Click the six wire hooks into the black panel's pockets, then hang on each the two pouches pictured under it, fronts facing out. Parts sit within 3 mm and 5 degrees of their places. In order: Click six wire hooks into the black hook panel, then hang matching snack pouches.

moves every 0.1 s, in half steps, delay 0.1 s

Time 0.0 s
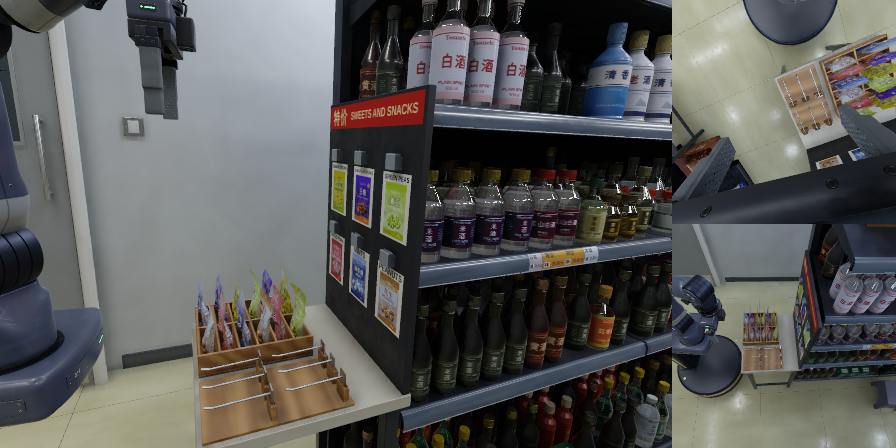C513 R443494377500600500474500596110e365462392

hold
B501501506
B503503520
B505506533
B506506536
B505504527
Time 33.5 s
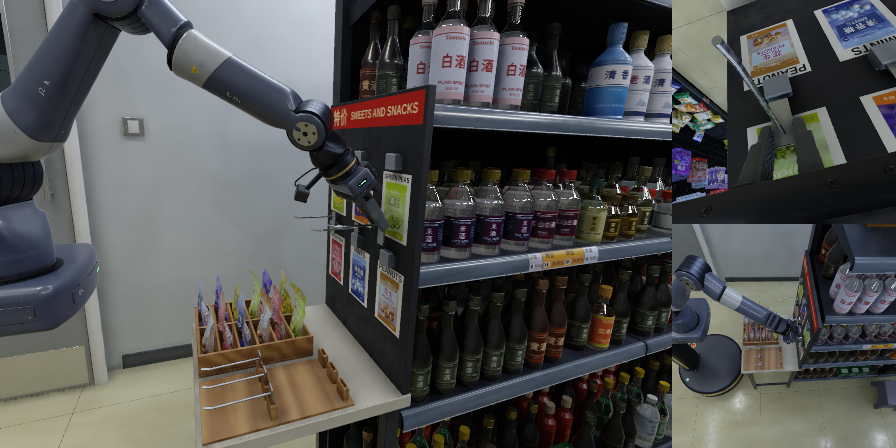C513 R527539417558578523463500593021e422449401

hold
hold
hold
R503506502501500498500
R508516503
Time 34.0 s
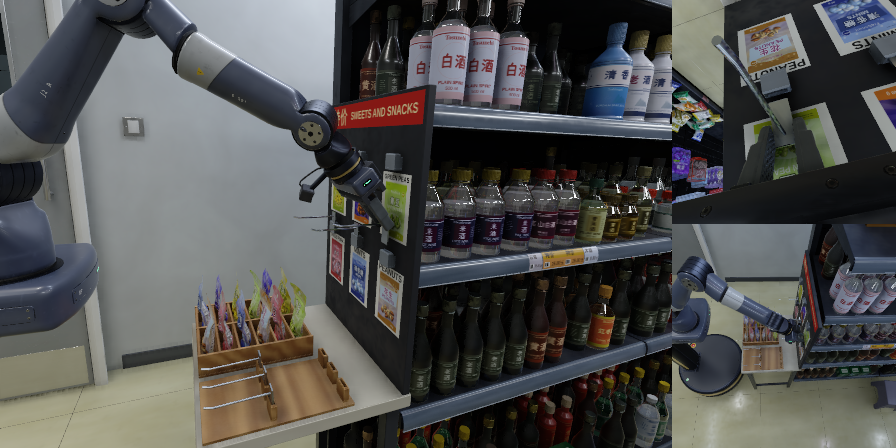C513 R528540418559577524463500593021e422450401

R506520502
R502516501
R498518499
R497522498
R498528499
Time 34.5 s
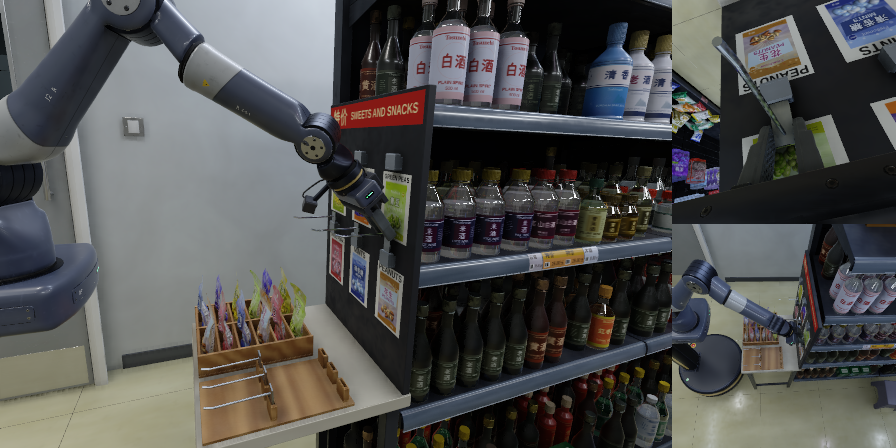C513 R529546418559577524463500593021e425453401

R498530499
R498532499
R498530499
R498530499
R498528499
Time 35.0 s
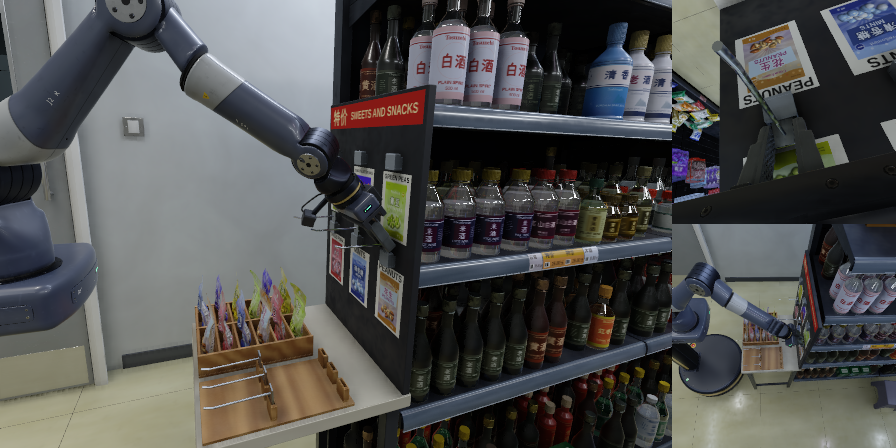C513 R529550418561575524463500593021e427455401

R498518499
R498508499
R498498499
R498490499
R498488499
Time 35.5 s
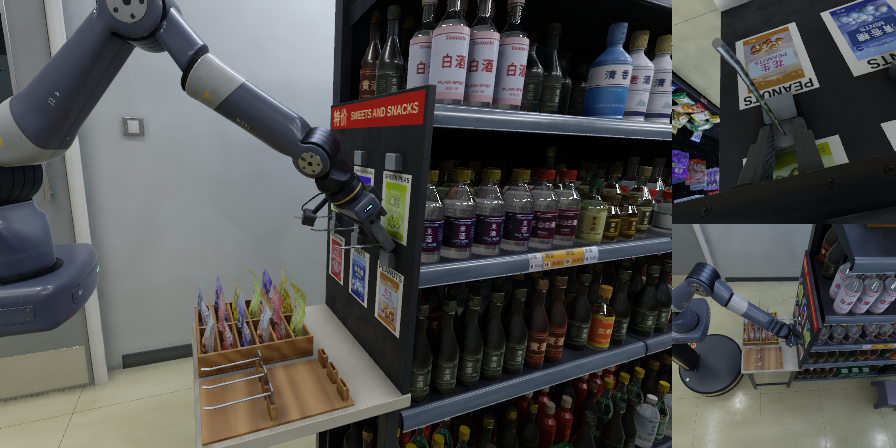C513 R529550418559577524463500593021e427454401

hold
hold
R498488499501500498513
hold
hold
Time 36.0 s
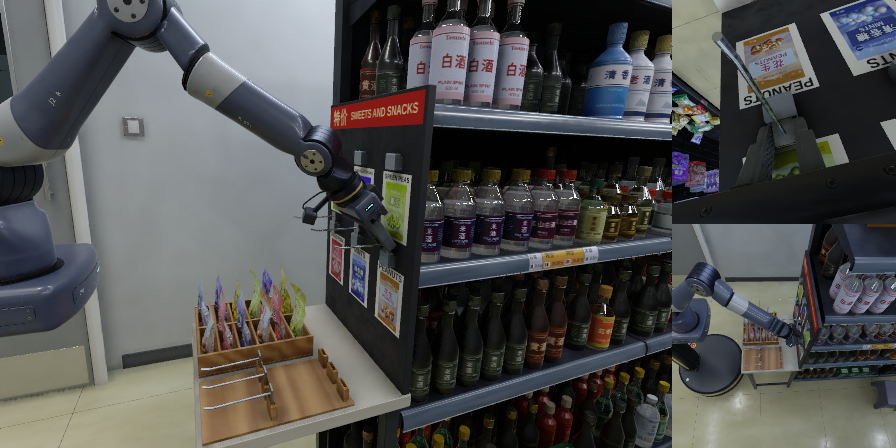C513 R529548418559577524463500593031e426454401

hold
R492496497
R479482492
R475478490
hold
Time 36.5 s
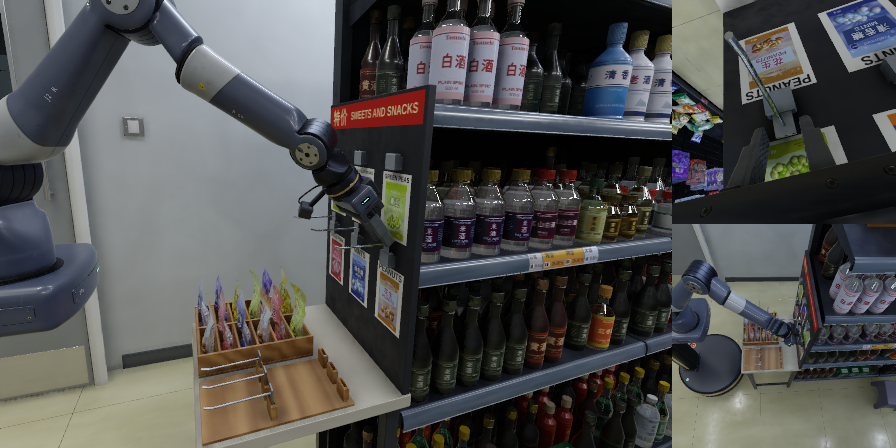C513 R527546417559577524463500593034e424452401

hold
hold
hold
R477496491
R454494482
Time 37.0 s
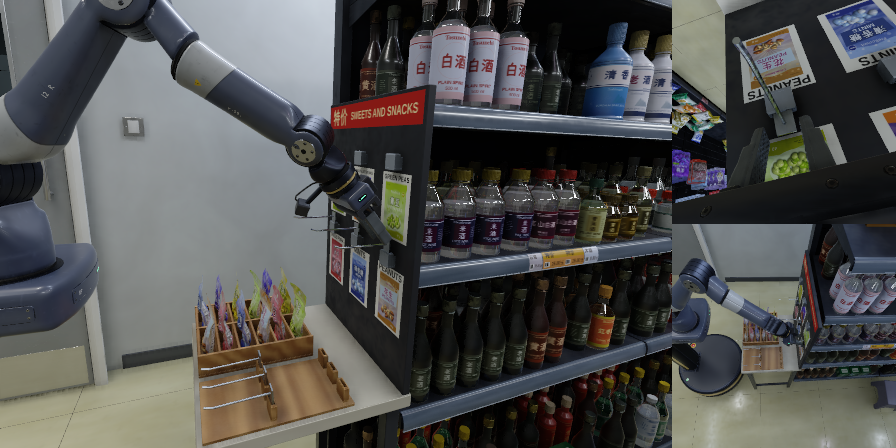C513 R524546416559577524463500593034e422450400

R432492475
R419494470
R411494467
R408498467499500502500
R412514475493502507500
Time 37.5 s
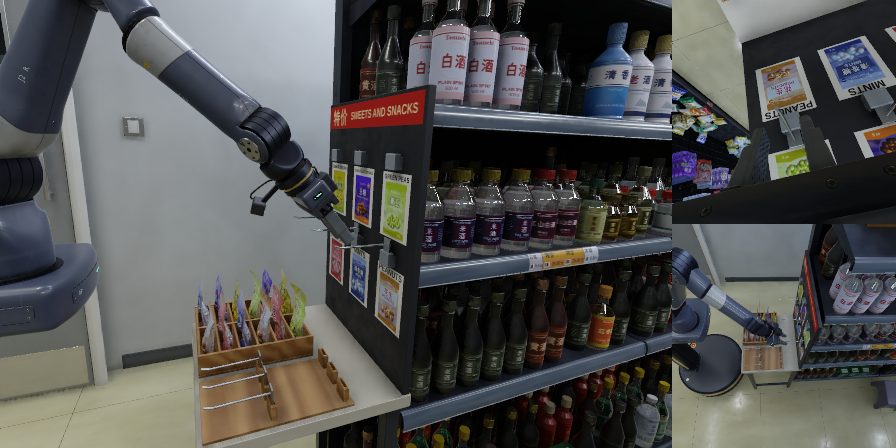C513 R503544408559577524463500593034e409439396

R418534482486504512500
R430552492482508512500
R441558498481510509500
R456548501483510500500
R468536497487510491500
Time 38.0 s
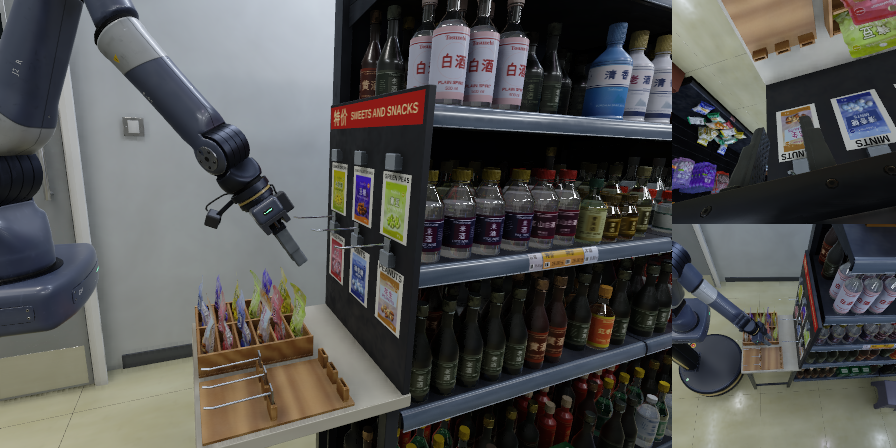C513 R485556405555583507469512594034e406437399

R479524495492506490500
R487514498500500490500
R490510503504498491500
R489510505507496490500
R489512502509496491500
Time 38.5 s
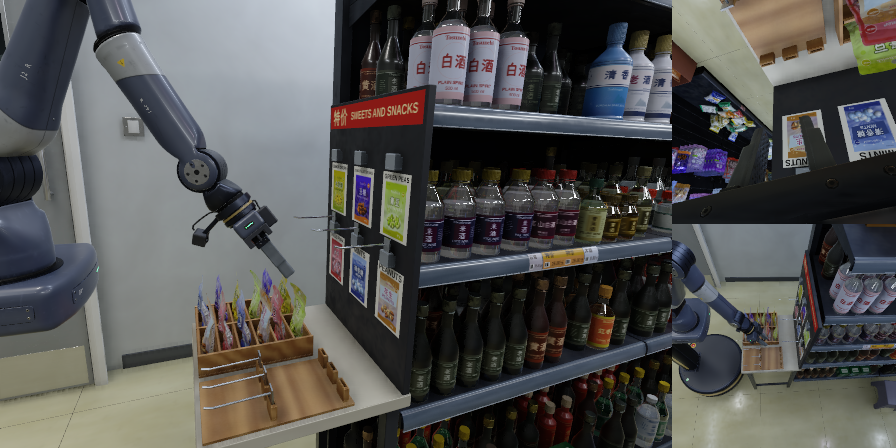C513 R481561406563577506472516595034e408439401

R483516503513490492500
R471528509518484495500
R455546512518482503500
R444562514515484506500
R443572511509488504500
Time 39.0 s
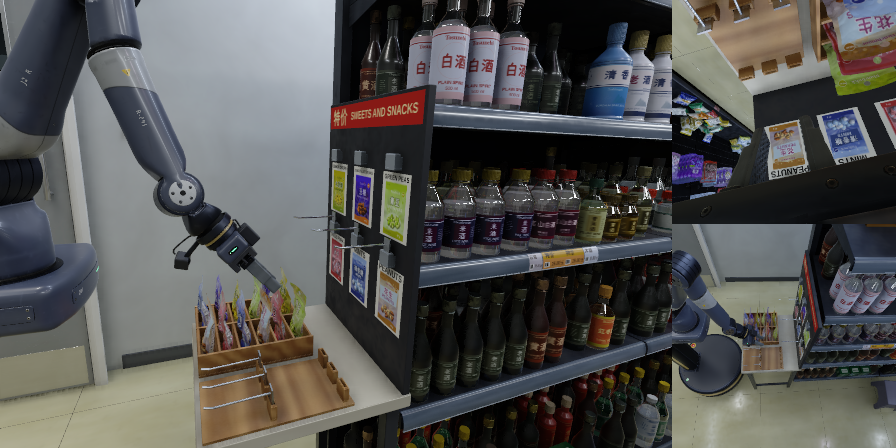C513 R472571409562575525460502592034e417445395

R450580509504492501500
R465584505
R481582503
R492578501
R497568500
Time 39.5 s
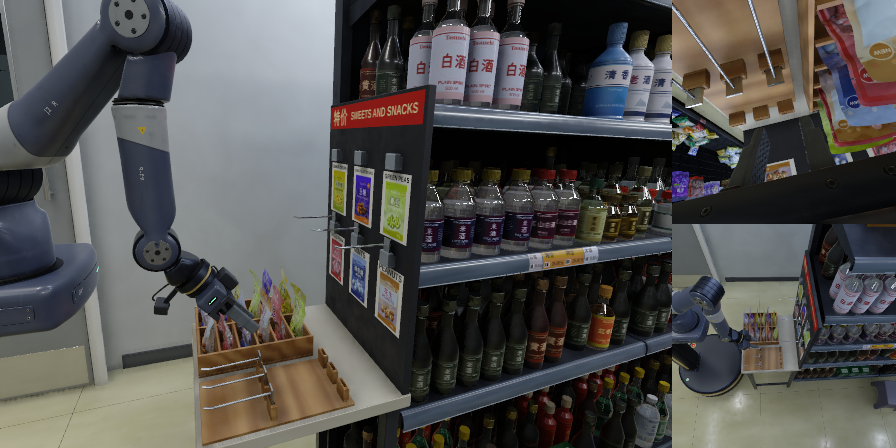C513 R464593410561574529457500590034e436466394

R500552500
R500534500
R500514500
hold
hold
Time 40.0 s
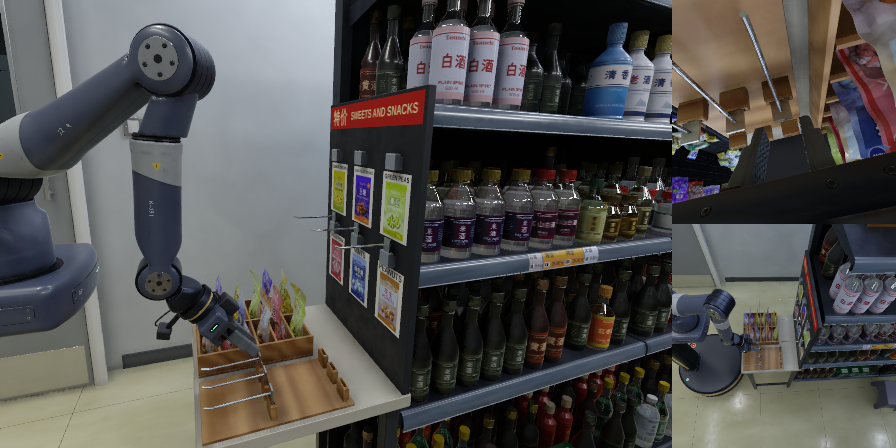C513 R464601410561574529457500590034e441474394

R507516505
R514534508500498503500
R513538506
R506530502
R502516501
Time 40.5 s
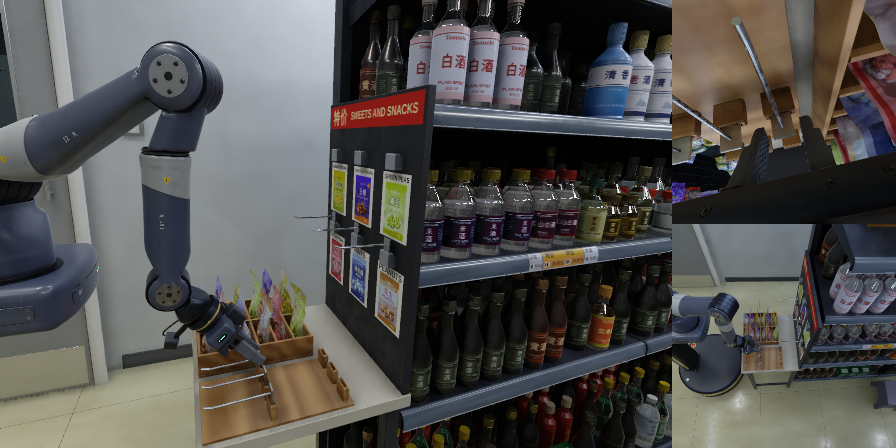C513 R467609412559575529456500590034e444481395

R500504500
hold
R498498499500500500478
hold
hold
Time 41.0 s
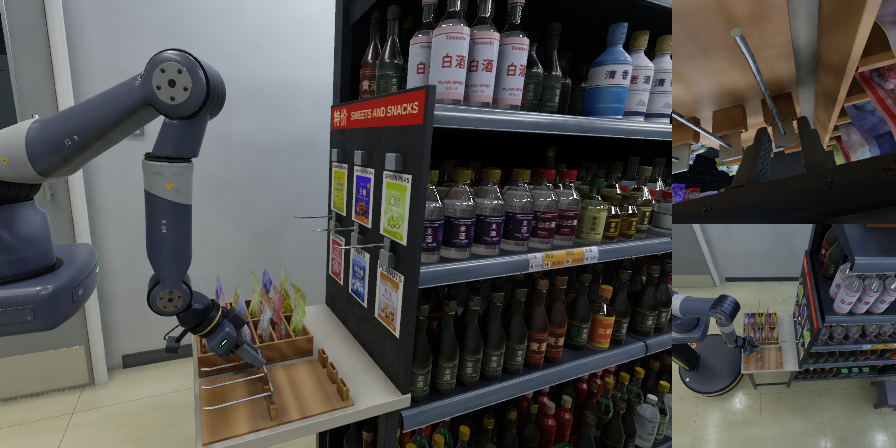C513 R467609412559575529456500590022e445482395

hold
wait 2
R498478499
R498454499
R500436500
R500424500
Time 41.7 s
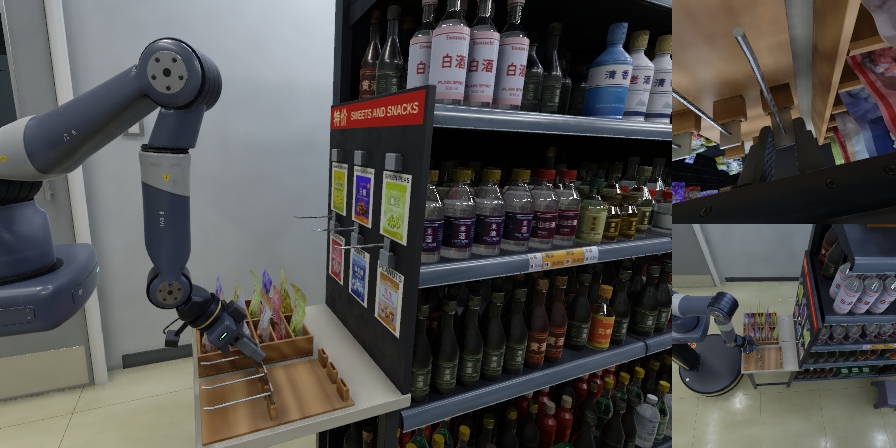C513 R467603411559575529456500590021e440473395

R499412502
R499402504
R500400514
R502402526
R505410542
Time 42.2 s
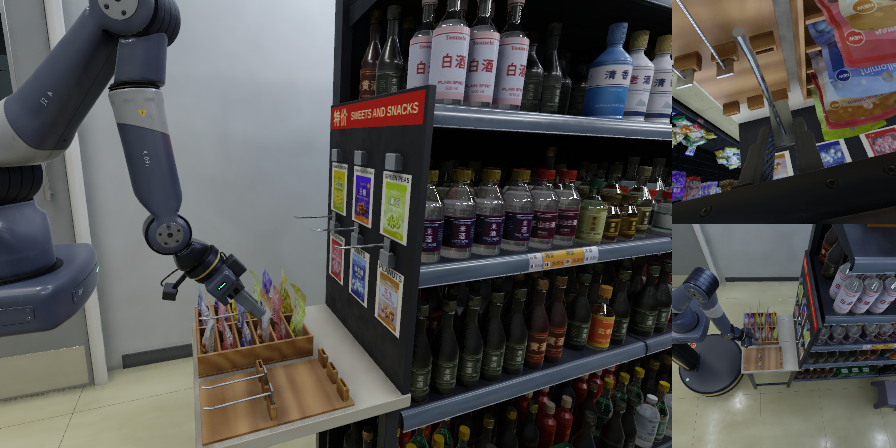C513 R467578414559575529456500590021e420448398

R505420555
R506428568498502499500
R507434578
R507440581
R507440581502500501500
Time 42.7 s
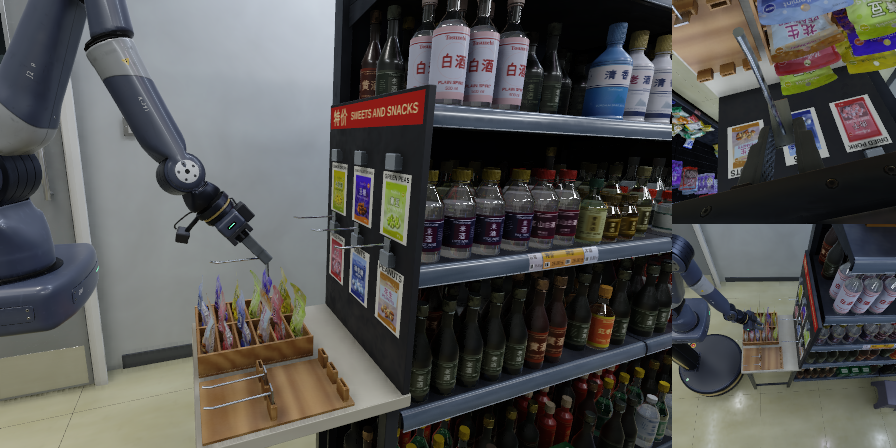C513 R468558431560575527457501590021e400435408

R507440581500498503500
R507440581
R507440581
R507440581500500503500
R511438576
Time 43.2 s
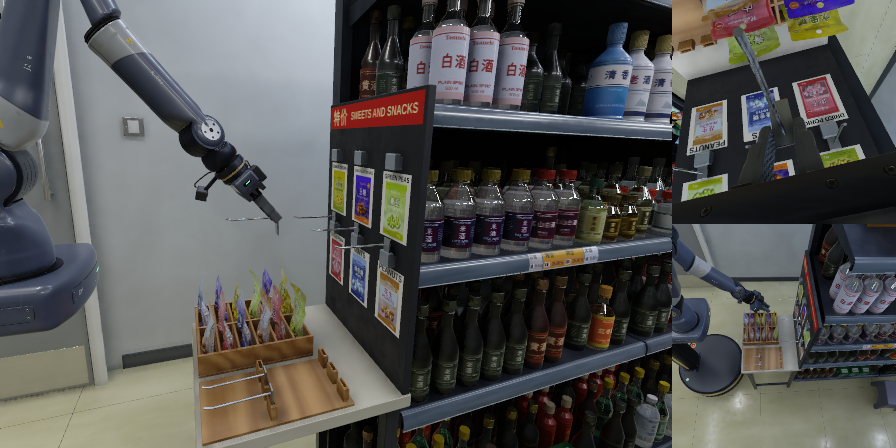C513 R470543451559576527457501590021e389431412

R515432569
R523424558
R532420549502498501500
R538416536
R544414524
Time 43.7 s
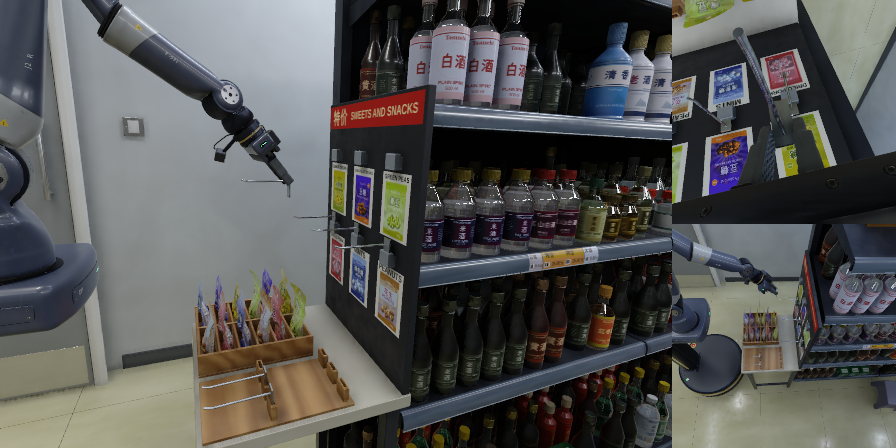C513 R477521471557577528457500590021e384430414

R547414513500500500500
R549414510
R552422512
R555428516
R554446523
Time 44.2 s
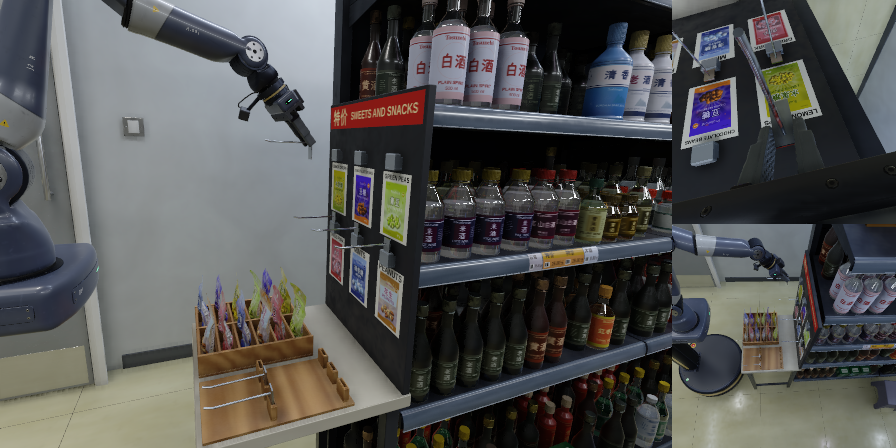C513 R490499476557577528456500590021e389432416

R553466529
R543482530
R530490523
R515494510
hold
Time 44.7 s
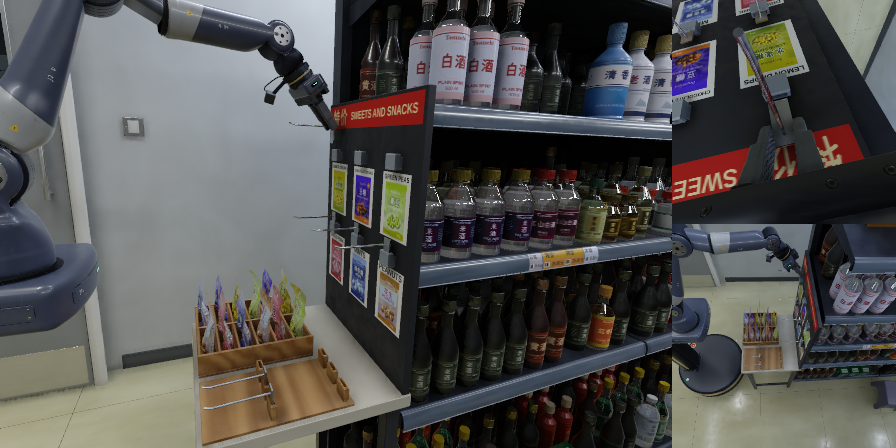C513 R501492483557577527457500590021e397437421

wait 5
R498498496
hold
hold
hold
R506508499
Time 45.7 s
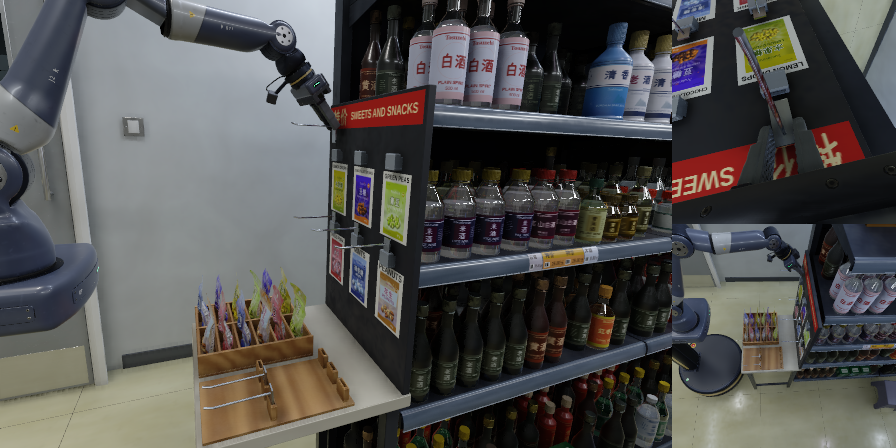C513 R502492483557577528457500590021e397437422

R512516501500498500500
R507518500
R501518498
R498520496
R500522497
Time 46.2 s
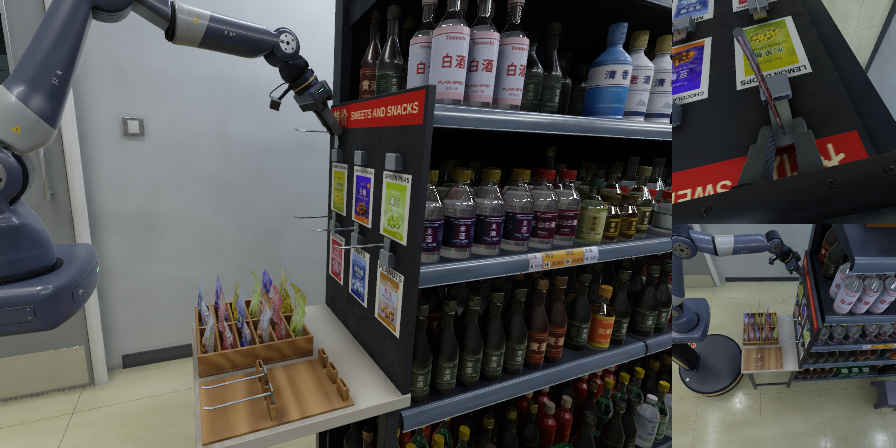C513 R504497483557577528456500590021e400438422

R498526499
R498532499
R500534497
R498530496
R500530497
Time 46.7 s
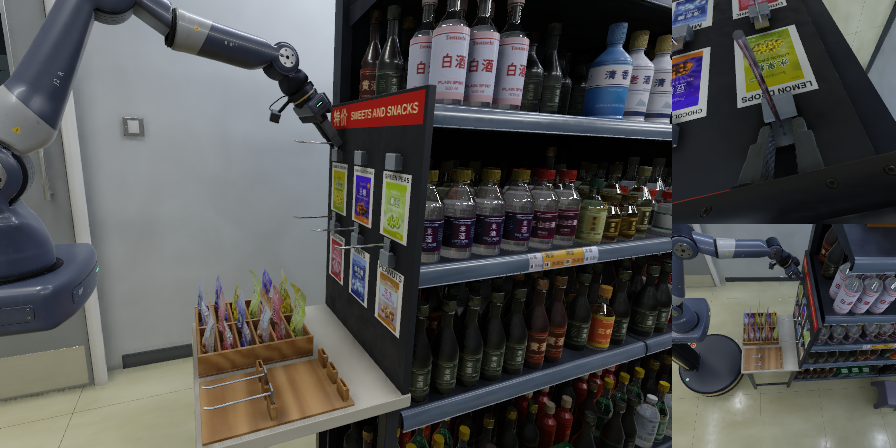C513 R504502483558576529456500590021e400438423

hold
R500520497
R500510497
R500500497
R500492497
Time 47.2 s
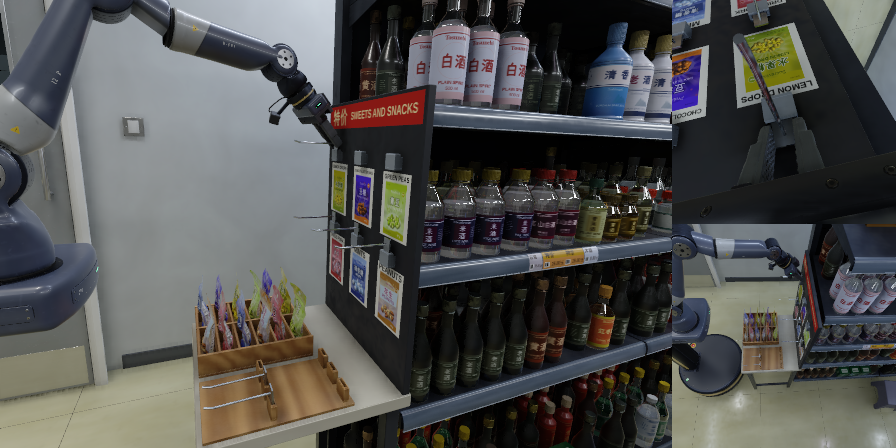C513 R504502483558576529456500590021e400439423

R500490497
hold
hold
R500490497501500498513
hold
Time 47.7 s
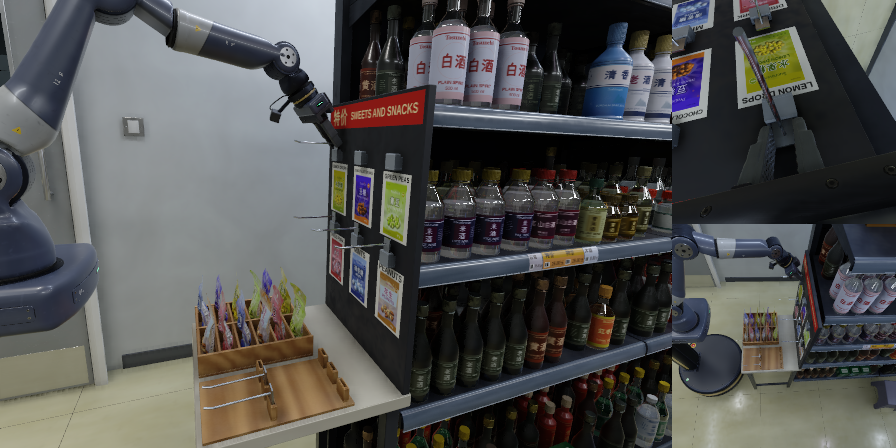C513 R504502483557578528456500590021e400439423

hold
hold
R491492496
R479480492
R477478491
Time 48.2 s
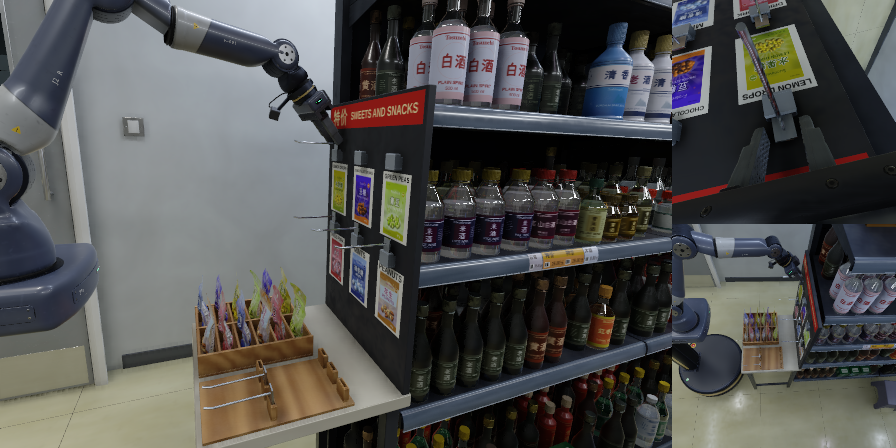C513 R502499483557577528456500590034e398437422

R487490494
hold
R500500497
hold
R487498494
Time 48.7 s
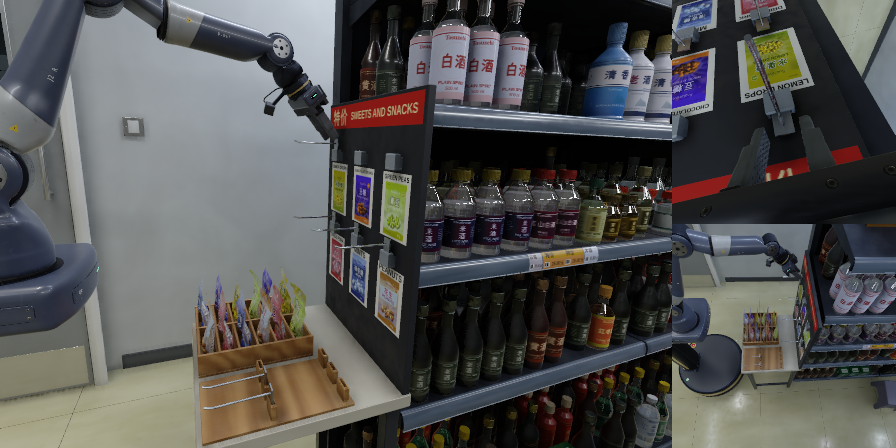C513 R500498482557577528456500590034e397436421

R469496485
R447494478
R427492471
R414492466
R410492464
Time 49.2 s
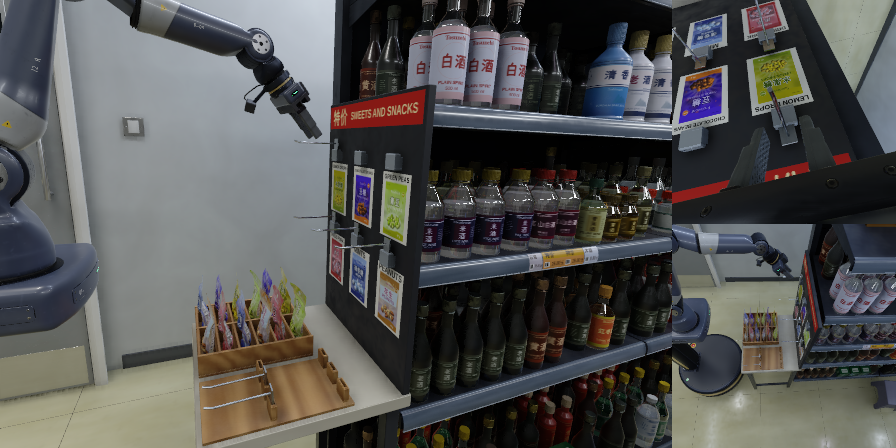C513 R485497476557577528456500590034e384430413

R422502462
R439518458
R461536451500502500500
R481556443
R493568437500502500500
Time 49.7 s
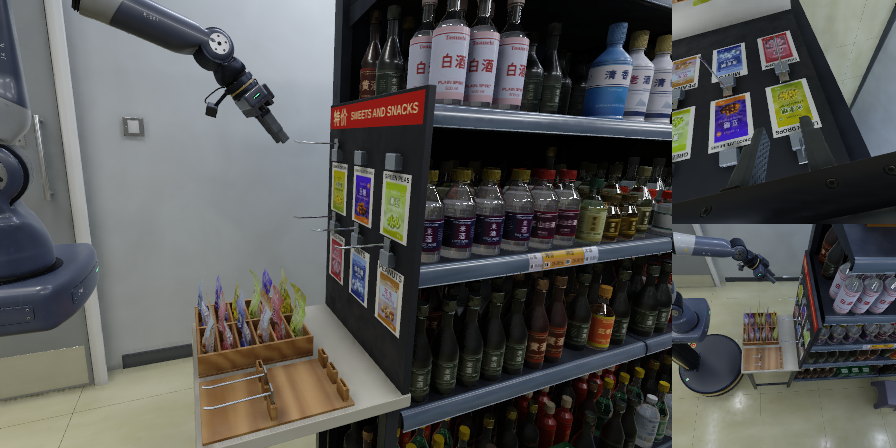C513 R471504463558576528456500590034e372426405

R497572434500502500500
R498572433498504499500
R497572432497506498500
R497572432495508497500
R497572432495508494500
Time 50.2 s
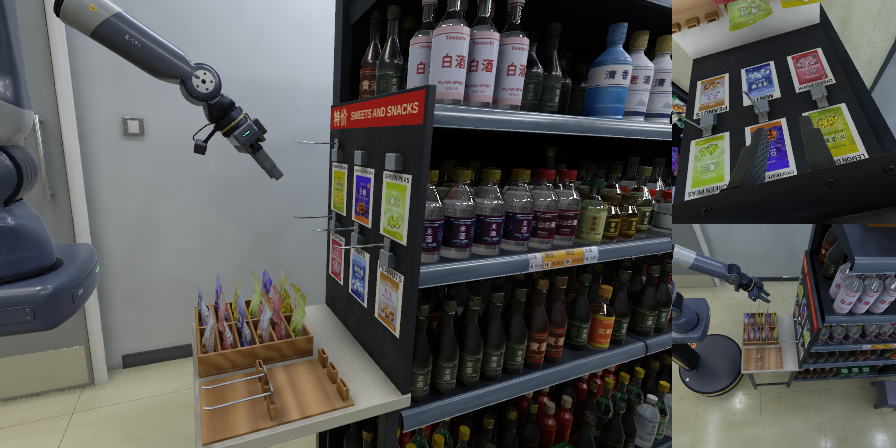C513 R470525445561576524460502592034e375427404

R498572433495508494500
R498572433
R498572433500504497500
R497572432501502498500
R498570433502500501500
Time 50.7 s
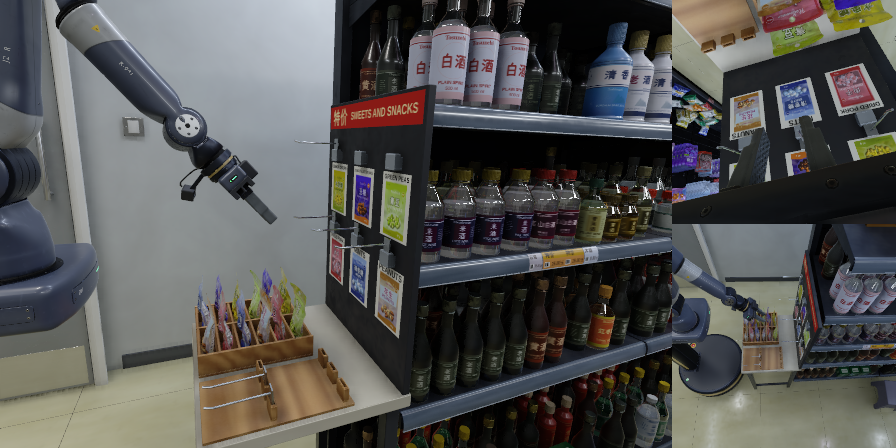C513 R470545428564574520464505593034e389430405

R497570434505498503500
R496570436505496503500
R494572435505496503500
R493572437
R494574435
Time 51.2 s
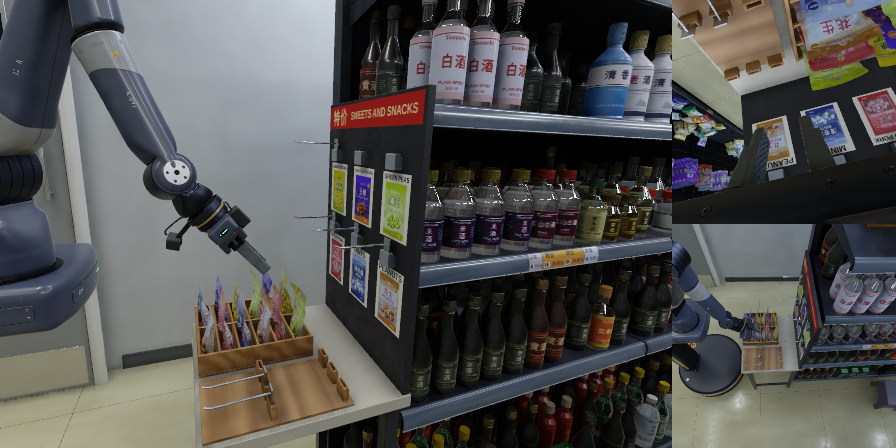C513 R469565410561575525462500592034e410440396

R495574441500502500500
R498576447
R499578460500502500500
R499582473
R499580484
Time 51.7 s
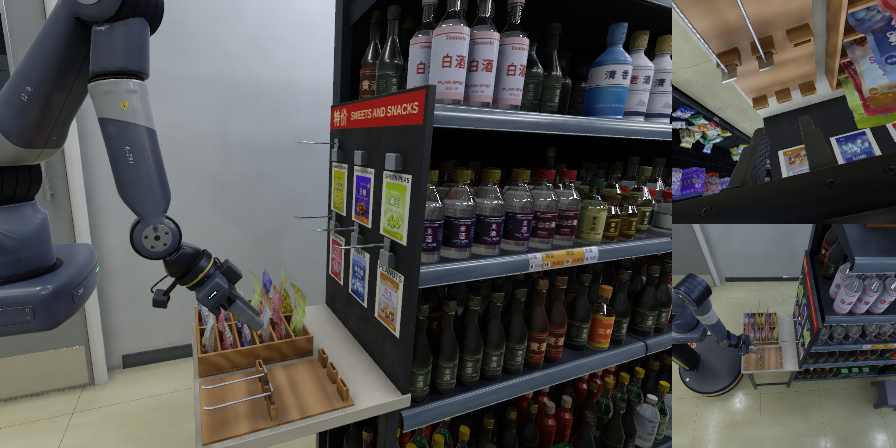C513 R469586398561575525463499593034e429458385

R500572493
R501558498
R499546502
R499526502
R500510500
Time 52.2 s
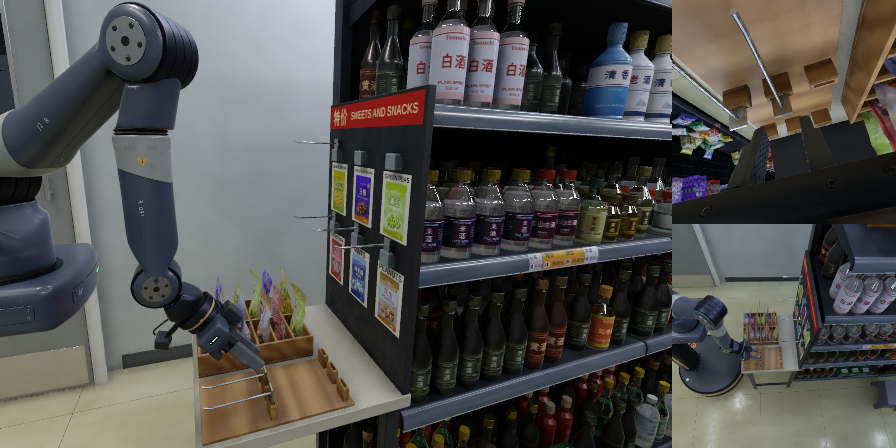C513 R469601397562575525463500593034e439473382

hold
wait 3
R499500502
hold
hold
R499498502
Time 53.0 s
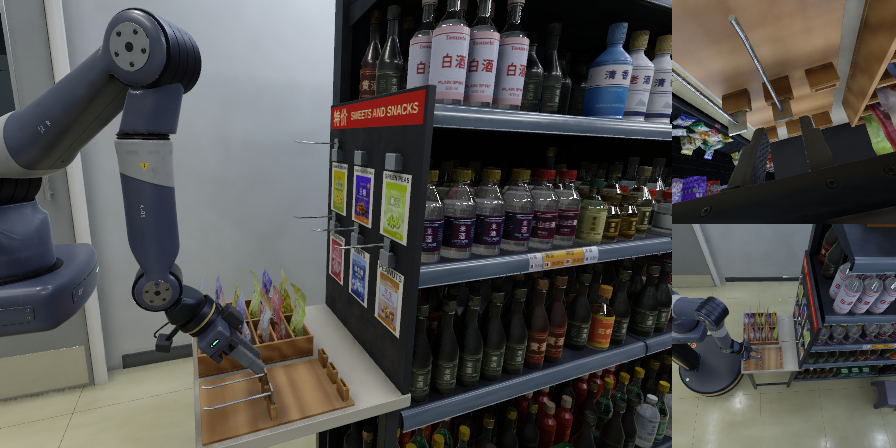C513 R469601398562575525463500593034e439473382

hold
hold
R508516503
R517534507
R513538506
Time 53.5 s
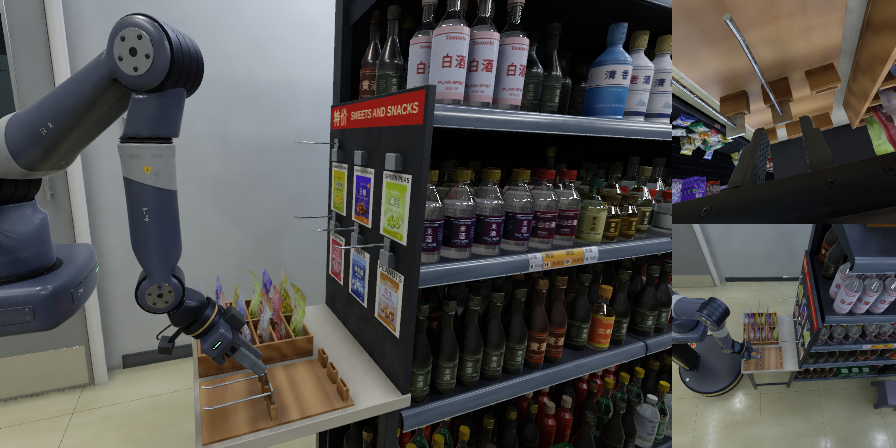C513 R471605399561575525463500593034e441477384

R505530503
R502516501
hold
R498500499
R498500499500500500478
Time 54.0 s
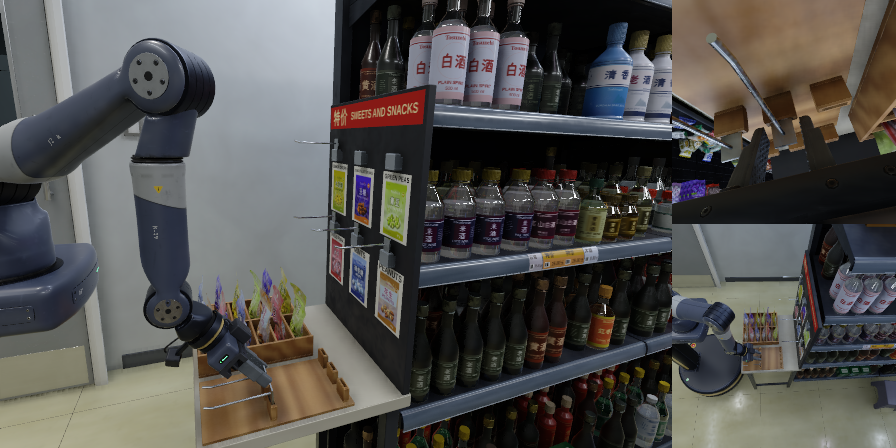C513 R472609399562575525463500593034e443482384

hold
hold
hold
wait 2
R500478500
R500456500
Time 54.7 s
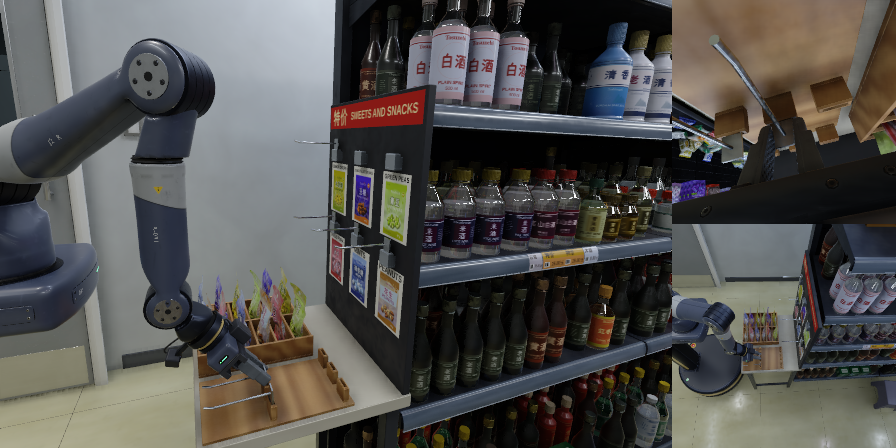C513 R472609399561575525463500593021e443480384

R499440502
R499430502
R498418499
R500406500
R501406508
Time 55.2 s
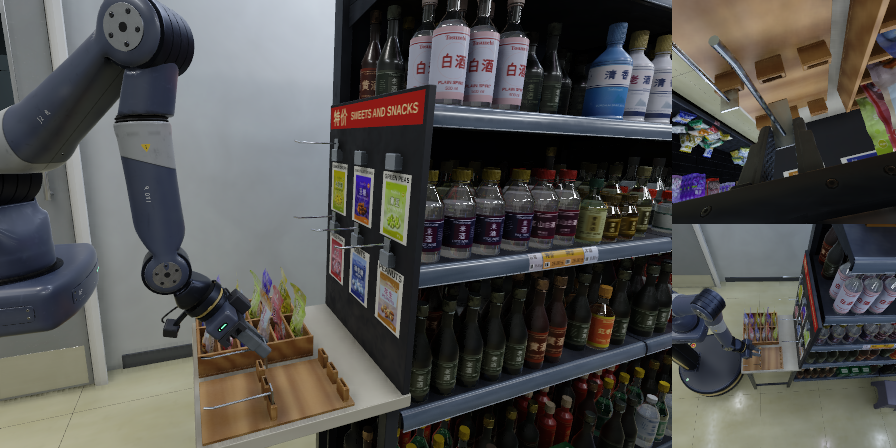C513 R472593399562575525463500593021e434464385

R506406516
R509410526
R512412535498500499500
R515416545497502498500
R518422554496506495500
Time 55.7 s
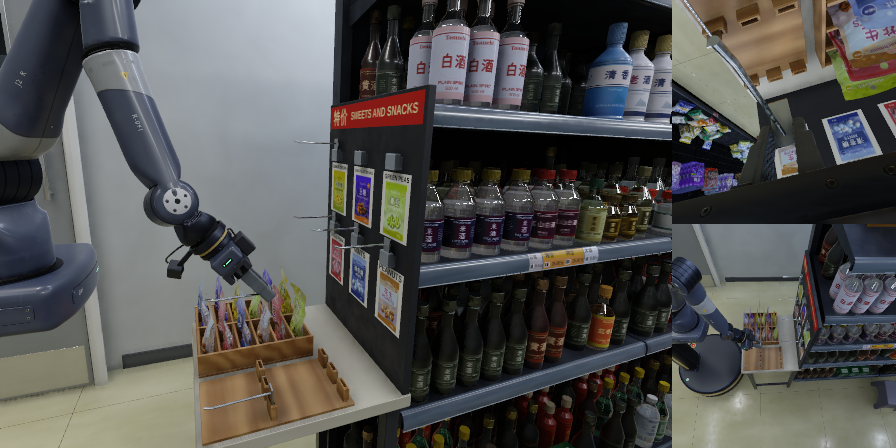C513 R474568405562575524463500593021e414443393

R523428558495508494500
R522430559493508495500
R521428561494506498500
R520432558496502499500
R519438553499500502500
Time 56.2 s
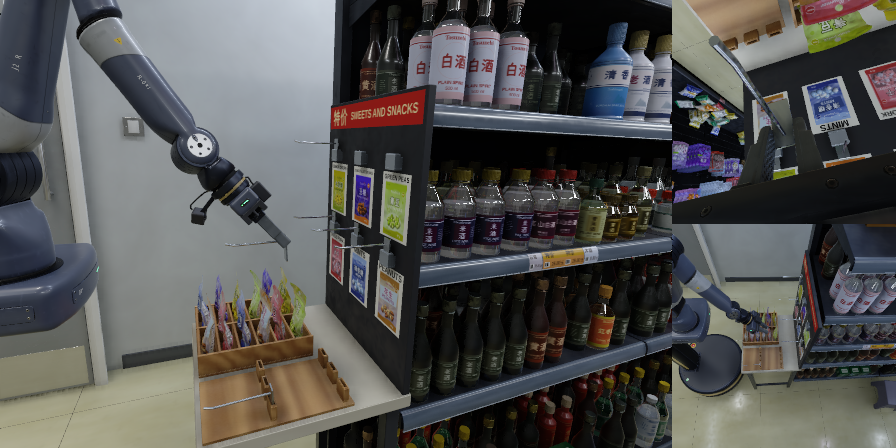C513 R480546422566574515469507595021e394432405

R518446544499500504500
R517446541501498506500
R525436542505494506500
R531422543510490507500
R539412539511490505500
